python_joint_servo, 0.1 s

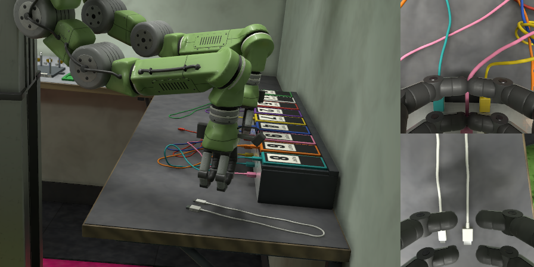R joints 30 -36 81 58 134 129 -143, 385 -373 68, 0 1 -100, -41 -91 -1, 15, tips 18 -16 130, 18 16 131, -18 16 130, -18 -16 131. L joints -35 13 50 39 131 136 64, 481 -90 87, -8 1 -100, 17 99 0, 0, tips 19 6 130, 18 -6 131, -18 -7 130, -18 8 130. Torso joints 746. Base. Camera 190 -1385 523, 14 94 -31, 99 -12 8
right.servo_j([0.528, -0.635, 1.417, 1.018, 2.335, 2.259, -2.493])
right.gripper.move(0.015)
right.move_thumb(0.018, -0.016, 0.130)
right.move_index(0.018, 0.016, 0.131)
right.move_middle(-0.018, 0.016, 0.130)
right.move_ring(-0.018, -0.016, 0.131)
left.servo_j([-0.603, 0.228, 0.875, 0.687, 2.289, 2.373, 1.121])
left.gripper.move(0.000)
left.move_thumb(0.019, 0.006, 0.130)
left.move_index(0.018, -0.006, 0.131)
left.move_middle(-0.018, -0.007, 0.130)
left.move_ring(-0.018, 0.008, 0.130)
torso.move(0.746)
base.move(0.000, 0.000, 0.000)

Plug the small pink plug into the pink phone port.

right.servo_j([0.528, -0.632, 1.415, 1.016, 2.335, 2.259, -2.493])
right.move_thumb(0.018, -0.016, 0.131)
right.move_index(0.018, 0.015, 0.131)
right.move_ring(-0.018, -0.016, 0.130)
left.servo_j([-0.598, 0.256, 0.852, 0.675, 2.297, 2.360, 1.126])
left.move_thumb(0.019, -0.013, 0.113)
left.move_index(0.018, 0.024, 0.104)
left.move_middle(-0.018, 0.023, 0.104)
left.move_ring(-0.018, -0.022, 0.104)
